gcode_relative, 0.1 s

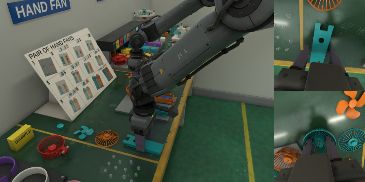R 257 -173 31, 0 0 -100, -12 -99 0, 36. L 91 234 26, 0 0 -100, -7 -100 0, 55. Base. Camera -68 736 524, 29 -81 -50, -94 -33 -2

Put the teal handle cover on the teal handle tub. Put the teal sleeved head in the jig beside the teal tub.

T1 G91 G1 X0.3 Y-0.1 Z-2.5
T2 G91 G1 X0.0 Y0.1 Z-2.7
